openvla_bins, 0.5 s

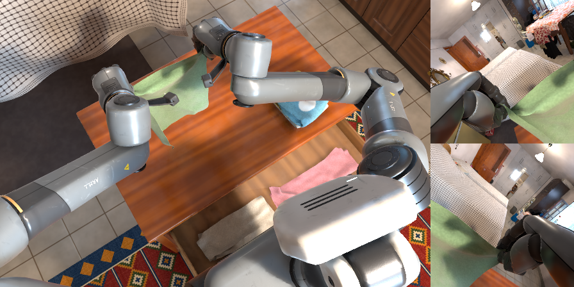R -26 -221 851, -13 14 98, -51 -86 5, 0, tips 15 48 120, 24 56 125, 6 54 124, -13 50 121. L -214 -117 809, -13 13 98, 51 86 -4, 0, tips 16 -49 120, 24 -56 125, 6 -55 124, -13 -50 121. Base. Camera 1834, -1 -36 -93

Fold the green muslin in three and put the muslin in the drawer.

128 128 128 128 128 128 0 128 128 128 128 128 128 128 128 128 128 128 128 128 128 128 128 128 128 0 128 128 128 128 128 128 128 128 128 128 128 128 128 128 128
